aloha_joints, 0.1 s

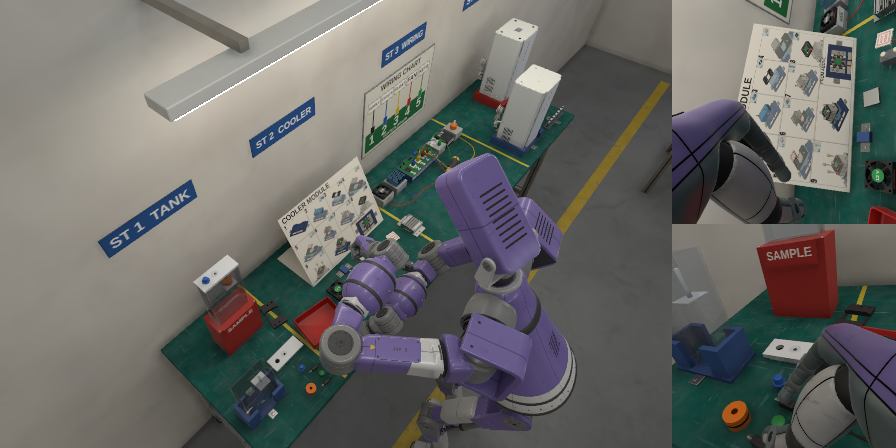R joints 59 9 -81 98 -6 -58 115, 416 212 78, 6 70 -71, 100 -9 0, 14, tips 15 27 124, 15 67 125, 7 44 74, -10 40 66. L joints 115 30 -88 127 51 -77 32, 452 -19 296, 41 24 -88, -50 87 0, 9, tips 16 -29 125, 15 -64 126, 7 -44 74, -10 -41 66. Torso joints 464. Base. Camera 148 712 1454, 28 -56 -78, -90 -45 -1
[2.000, 0.517, -1.530, 2.212, 0.887, -1.337, 0.565, 0.10, 0.016, -0.029, 0.125, 0.015, -0.064, 0.126, 0.007, -0.044, 0.074, -0.010, -0.041, 0.066, 1.026, 0.149, -1.415, 1.715, -0.097, -1.011, 2.003, 0.14, 0.015, 0.027, 0.124, 0.015, 0.067, 0.125, 0.007, 0.044, 0.074, -0.010, 0.040, 0.066, 0.464, 0.000, 0.000, 0.000]

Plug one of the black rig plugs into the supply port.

[2.000, 0.517, -1.529, 2.212, 0.888, -1.337, 0.565, 0.09, 0.015, -0.029, 0.124, 0.015, -0.064, 0.126, 0.007, -0.044, 0.074, -0.011, -0.040, 0.067, 0.991, 0.130, -1.429, 1.623, -0.154, -0.933, 2.034, 0.14, 0.015, 0.027, 0.124, 0.014, 0.067, 0.125, 0.007, 0.044, 0.074, -0.010, 0.040, 0.066, 0.464, 0.000, 0.000, 0.000]
